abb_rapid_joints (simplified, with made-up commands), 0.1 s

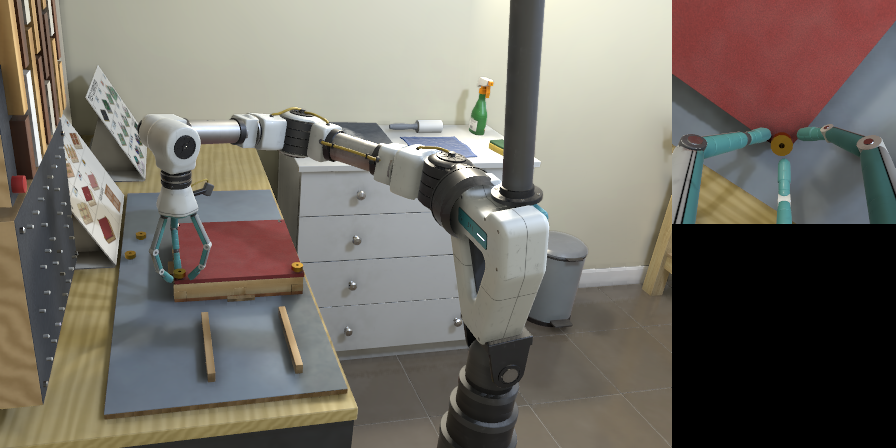R joints 101 53 -84 84 -90 99 114, 609 -288 79, 0 -1 -100, -12 99 -1, 36, tips 0 -25 200, 21 12 199, -21 13 200. Torso joints 238. Base. Camera 625 943 784, -25 -87 -43, -97 24 7
MoveAbsJ [101.2,53.0,-83.8,83.6,-89.9,98.8,113.7], v10, fine, tool0;
g_MoveTo 36.5;
Set_thumb [0.0,-24.6,199.8];
Set_index [21.2,12.2,199.1];
Set_middle [-21.4,12.7,199.7];
Set_torso [237.7];
Set_base [0.0,0.0,0.0];

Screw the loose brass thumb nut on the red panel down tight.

MoveAbsJ [101.3,53.2,-83.8,83.5,-89.9,98.8,113.4], v20, fine, tool0;
g_MoveTo 26.1;
Set_thumb [0.0,-18.3,199.8];
Set_index [17.1,10.1,199.7];
Set_middle [-16.6,9.7,199.7];
Set_base [-0.1,0.1,0.0];
